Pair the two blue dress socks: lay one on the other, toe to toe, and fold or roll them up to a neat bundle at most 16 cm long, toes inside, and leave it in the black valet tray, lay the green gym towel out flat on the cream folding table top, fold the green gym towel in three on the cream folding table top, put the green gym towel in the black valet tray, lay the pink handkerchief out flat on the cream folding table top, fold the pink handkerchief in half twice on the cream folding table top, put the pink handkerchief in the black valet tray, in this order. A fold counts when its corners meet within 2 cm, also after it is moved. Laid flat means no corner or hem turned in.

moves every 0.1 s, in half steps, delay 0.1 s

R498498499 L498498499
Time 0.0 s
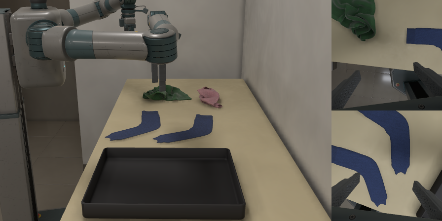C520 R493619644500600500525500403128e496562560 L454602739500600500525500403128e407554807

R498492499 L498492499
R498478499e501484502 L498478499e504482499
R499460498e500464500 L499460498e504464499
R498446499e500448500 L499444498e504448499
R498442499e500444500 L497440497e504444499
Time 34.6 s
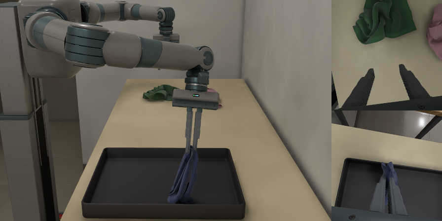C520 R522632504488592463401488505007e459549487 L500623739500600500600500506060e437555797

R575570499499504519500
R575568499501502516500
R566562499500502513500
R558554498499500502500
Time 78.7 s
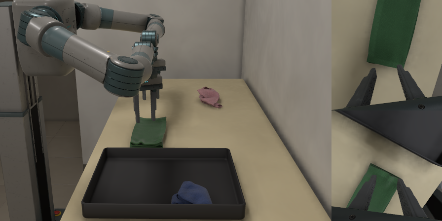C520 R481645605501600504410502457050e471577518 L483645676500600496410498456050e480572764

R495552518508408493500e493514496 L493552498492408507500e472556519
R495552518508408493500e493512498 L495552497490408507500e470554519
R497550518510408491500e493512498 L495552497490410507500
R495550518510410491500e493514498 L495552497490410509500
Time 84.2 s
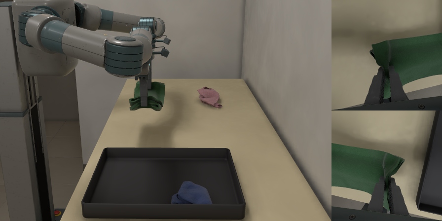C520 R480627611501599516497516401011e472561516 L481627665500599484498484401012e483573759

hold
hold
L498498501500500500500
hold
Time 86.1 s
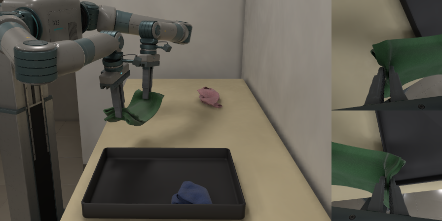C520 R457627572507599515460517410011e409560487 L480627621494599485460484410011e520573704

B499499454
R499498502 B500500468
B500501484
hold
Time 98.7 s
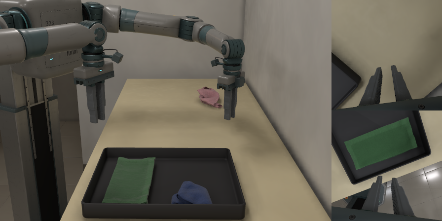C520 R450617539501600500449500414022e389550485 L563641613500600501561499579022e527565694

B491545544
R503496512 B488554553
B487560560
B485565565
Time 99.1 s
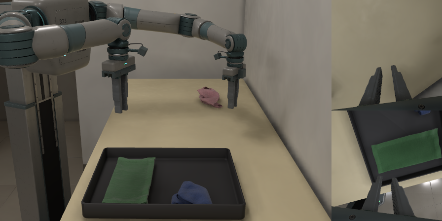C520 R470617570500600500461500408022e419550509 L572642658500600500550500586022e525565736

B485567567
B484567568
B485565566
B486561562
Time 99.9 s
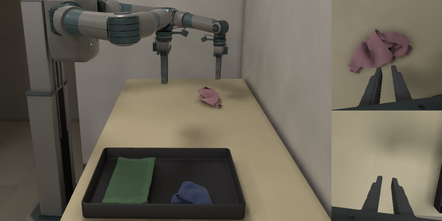C520 R500617656500600499494499400022e471550579 L566642774500600499518501598022e497565828

B497514515
hold
hold
hold
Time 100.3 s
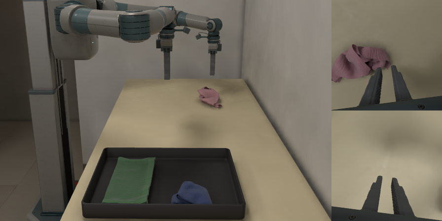C520 R502617666500600499498499400022e474550585 L563642786500600499514501599022e494565834

R499498502
hold
hold
hold
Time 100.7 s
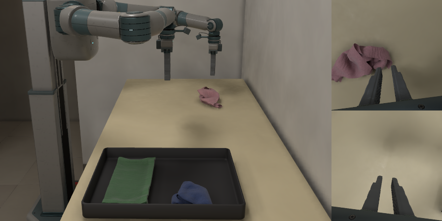C520 R502617665500600500498500400022e474550585 L563642785500600500515500599022e494565834

hold
hold
L508512498500498500500
L518530497
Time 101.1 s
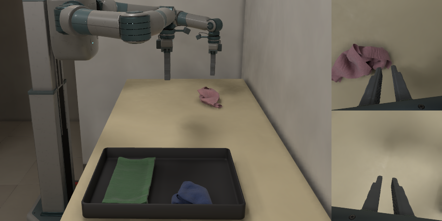C520 R502617665500600500498500400022e474550585 L564642785500600500515500599022e494566834

L536560496500494500500
L552580493499492498500
L556592492501492498500
L550594492501492498500
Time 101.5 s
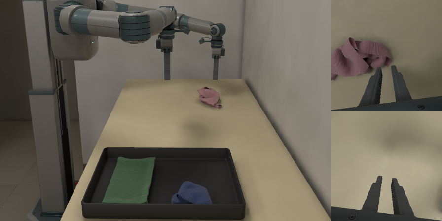C520 R502617665500600500498500400022e474550585 L570652784499600500511501599022e497572824

L529584494
L508570498
L488550501
L476534505
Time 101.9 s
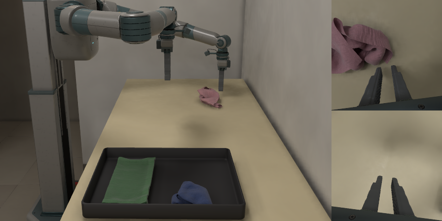C520 R502617665500600500498500400022e474550585 L575666783499600500508500600022e499580817

L472522504
L474516503e494506514
L482512501
L488512501
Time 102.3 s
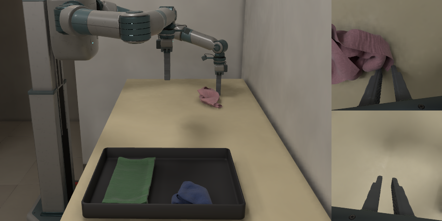C520 R502617665500600500498500400022e474550585 L572670783500600500508500600022e497581820

hold
hold
hold
hold
L496504501500500500492
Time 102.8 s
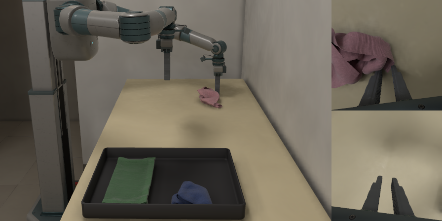C520 R502617665500600500498500400022e474551585 L571671784500600500508500600023e497581821

hold
hold
L496504499498500501494
hold
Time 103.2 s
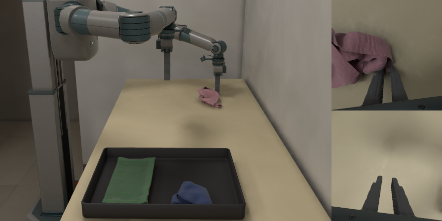C520 R502617665500600500498500400022e474551585 L571671784501600501508499600008e497581821

L498504499498498501497
hold
L498504501500500500497
hold
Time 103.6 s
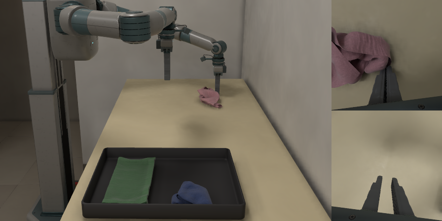C520 R502617665500600500498500400022e474551585 L571671784500600500508500600002e497581821

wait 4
L496502499
L496500499
L498494499
L497482497500498500500
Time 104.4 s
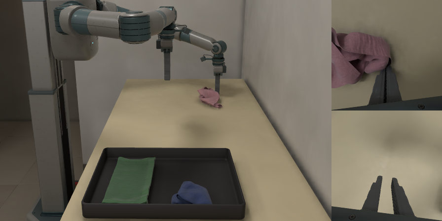C520 R502617665500600500498500400022e474551585 L571671784500600500508500600002e497581821

L493466492500496500500
L491442484500492500500
L487424477500490500500
L485408471500486500500
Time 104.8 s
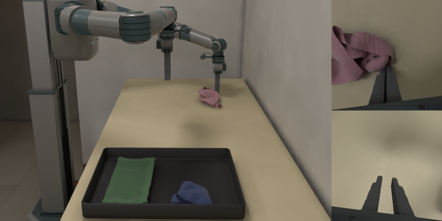C520 R502617665500600500498500400022e474550585 L570665782500600500506500600002e497577823

L482400468498484501500e510450505
R498498499 L481396464499482502500
R496498493 L480394460499482502500
R493498483 L475396451501478502500
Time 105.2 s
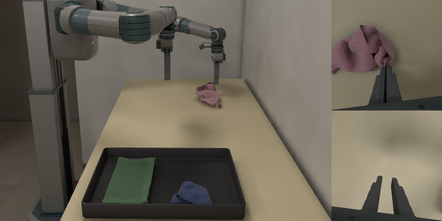C520 R502617665500600500498500400022e474550585 L567649776500600500496500600002e498569825

R489498470 L473396441500474500500
R485498456 L467398430500470500500
R482498445 L463400423500466500500
R480498439 L461400417501464502500e520448461
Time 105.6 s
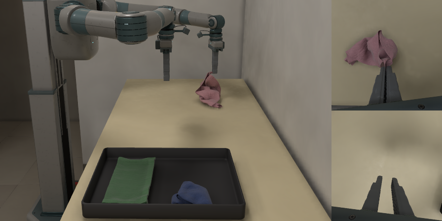C520 R500617660500600500498500400022e468551579 L563631766501600500481500598002e500561823

R481498435 L461400416501462502500
R481498435e442502458 L461400416499462502500
R481498435e438496458 L461400416498462501500
R480498437 L459402416498462501500
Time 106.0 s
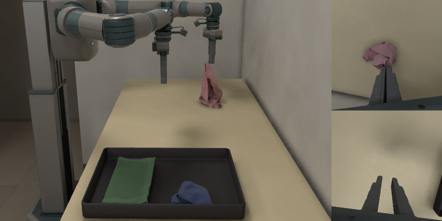C520 R497617648500600500498500400022e458551572 L557615752500600500459500591002e503551816

R480500437 L459402416500462500500
R480498437 L459402416500462500500
R481496435 L461400416500462500500
R482496437 L461402417500462500500
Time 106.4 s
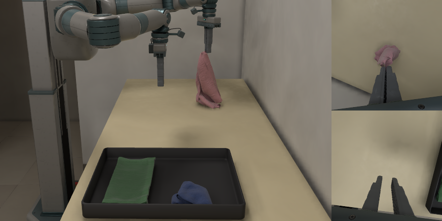C520 R494617637500600500498500400022e447551565 L550598737500600500440500580002e505542807

R481496441 L459404416500462500500e507440425
R484498451 L458408412500460500500e499420425
R486498460 L457414408498458501500e496416420
R491498476 L455422403498456501500
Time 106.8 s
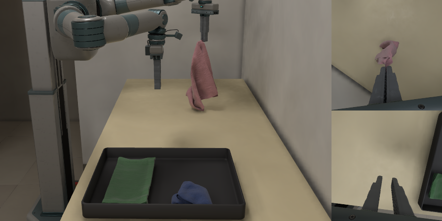C520 R492617627500600500498500400022e437551561 L544582722500600501423500564002e505530795

R494498487 L451430397498454501500
L451436396500452500500
L450438394500450500500
L448440394500450500500e480454395
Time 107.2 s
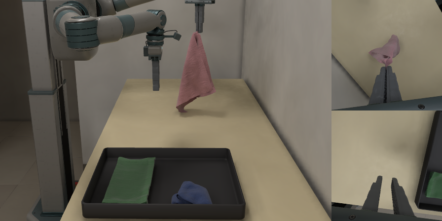C520 R491617624500600500498500400022e435552560 L536571704500600500409500541002e504521779

L448440394500452500500e474452395
L451444402498456501500
L458452414498460501500
L469464436498470499500
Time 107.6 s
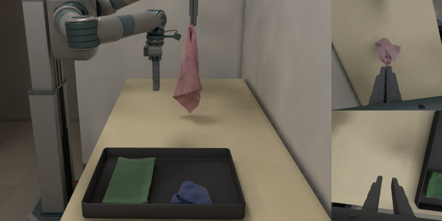C520 R491617624500600500498500400022e435551561 L528561686500600500401500514002e499513762

L479474458499480498500
L486484481
L492492494500496500500
hold
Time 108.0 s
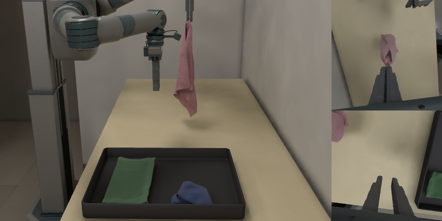C520 R491617624500600500498500400022e436551561 L525557679500600500400500503002e497511757

hold
hold
hold
hold
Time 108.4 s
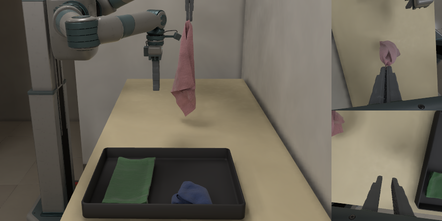C520 R491617625500600500498500400022e436551561 L525557678500600500400500502002e497511756

L497498505
L498498507
hold
hold
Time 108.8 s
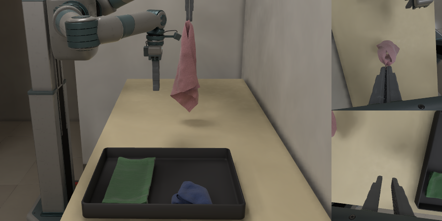C520 R491617624500600500498500400022e436551561 L525557679500600500400500503002e497511757

hold
hold
hold
hold
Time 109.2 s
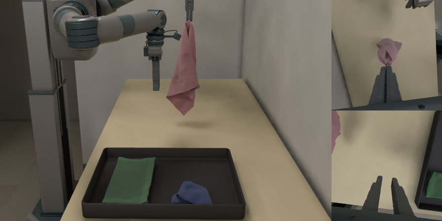C520 R491617624500600500498500400022e436551561 L525557679500600500400500503002e497511757

hold
hold
hold
hold
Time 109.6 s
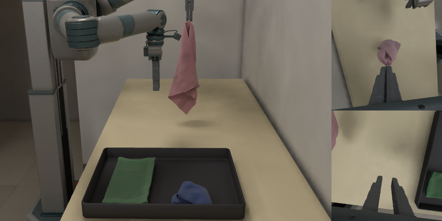C520 R491617624500600500498500400022e436551561 L525557679500600500400500503002e497511757

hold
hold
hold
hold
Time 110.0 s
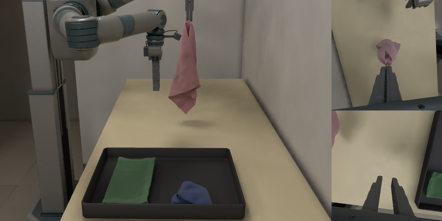C520 R491617624500600500498500400022e436551561 L525557679500600500400500503002e497511757

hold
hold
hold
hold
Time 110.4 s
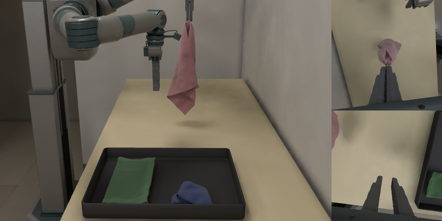C520 R491617624500600500498500400022e436551561 L525557679500600500400500503002e497511757

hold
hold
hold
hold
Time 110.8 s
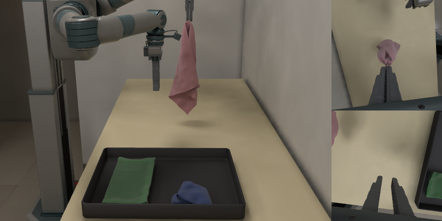C520 R491617624500600500498500400022e436551561 L525557679500600500400500503002e497511757

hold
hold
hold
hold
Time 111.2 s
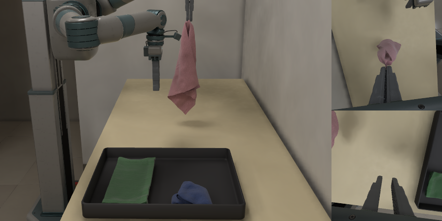C520 R491617624500600500498500400022e436551561 L525557679500600500400500503002e497511757

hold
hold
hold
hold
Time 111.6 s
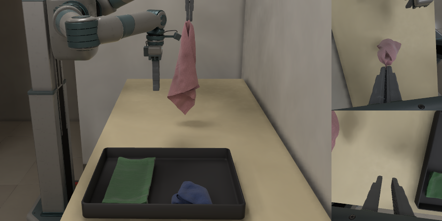C520 R491617624500600500498500400022e436551561 L525557679500600500400500503002e497511757

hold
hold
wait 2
L496504507
L497512511
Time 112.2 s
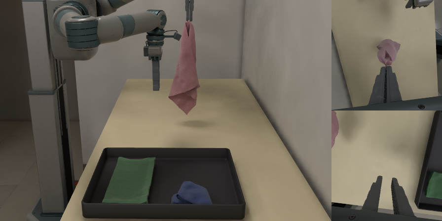C520 R491617624500600500498500400022e436551561 L525557679500600500400500503002e497511757

R497496505 L495526520
R497496505501500502500 L498540530
L496550543e520528548
L498554557e522532560
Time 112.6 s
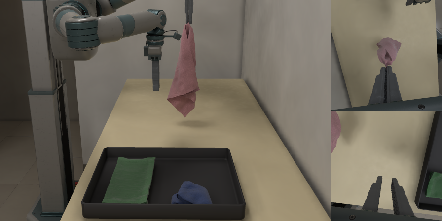C520 R491616625500600500498500400022e436551561 L525561681500600500400500502002e499513760

L497552576e520528582
L498546594
L499538613
L499536625
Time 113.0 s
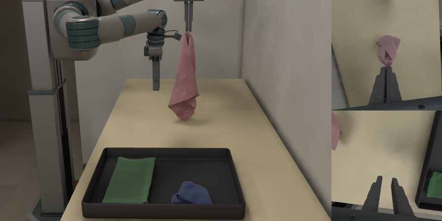C520 R491616625499600500498500400022e436551561 L525571695501600500400501502002e503519779

L499542627
L499552625e499538619
L499568617e495544612
L499578611e491550607
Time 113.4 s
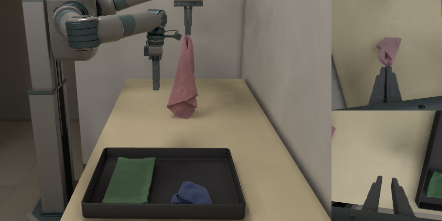C520 R491616625499600500498500400022e436551561 L525579716500600500400501502002e503525800

L498588607e489556599
L500590606
L500594606
L500592606
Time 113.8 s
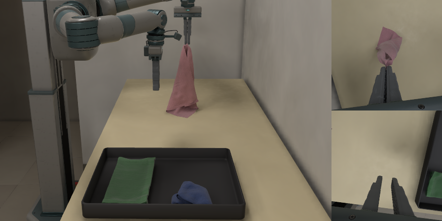C520 R491616625499600500498500400022e436551561 L526594734500600500400500503002e501535817

L499594604
L499594602
L499598596
L500602592e463556573
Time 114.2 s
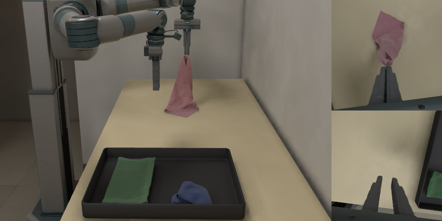C520 R491616625499600500498500400022e436551561 L526610751500600500400500503002e495545833

L500608587
L499612584
L498614580
L500614577
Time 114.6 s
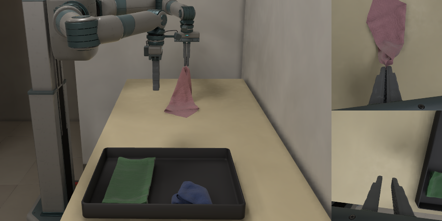C520 R491616625499600500498500400022e436552561 L526626764500600500400500503002e490553841

R499498502 L499612575
R500500508 L498610573e465550537
R507502523 L498598565e469544530
R517504545 L501580554e477532521
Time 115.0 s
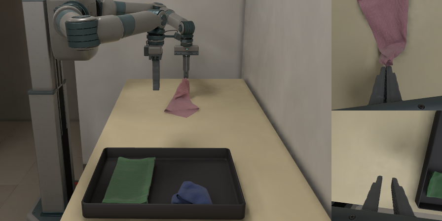C520 R491617625499600500498500400022e437551561 L526648778500600500400500503002e482565850

R529506573 L500558537
R541508597 L499538525
R548510615e628502567 L498522515
R551512625e629500579 L499516511
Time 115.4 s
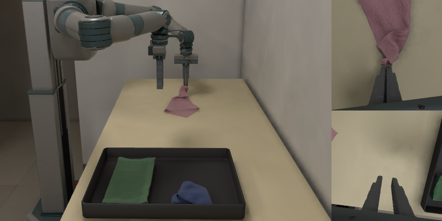C520 R497618638499600500498500400022e453552569 L526658785500600500400500502002e480568853

R552512629 L498512507
R552512629 L498512507
R552512629 L498510507
R554512628 L498510507
